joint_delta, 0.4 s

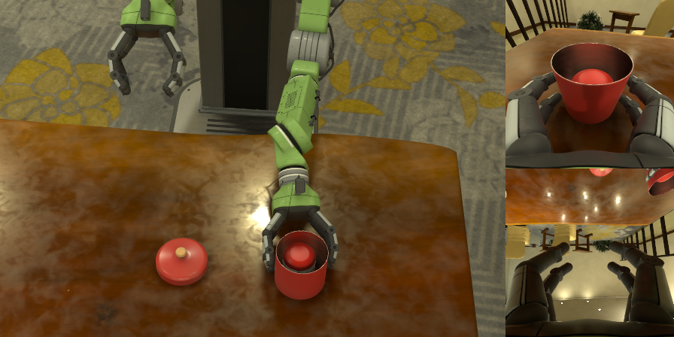R joints -10 42 59 49 134 118 54, 734 -105 359, 82 4 -58, -5 100 0, 59, tips 18 -37 146, 18 37 146, -18 37 147, -18 -37 146. L joints -6 29 21 54 146 40 -75, 852 178 41, 94 14 -31, 14 -99 1, 99, tips 18 59 147, 18 -56 147, -18 -54 147, -18 56 147. Torso joints 489. Camera 1721 141 1317, -65 -4 -76, -8 100 1

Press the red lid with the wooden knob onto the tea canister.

R500501499499500500500501t500500500i500500500m500500500r500500500 L500500500500500500500517t500508500i500490500m500490500r500510500
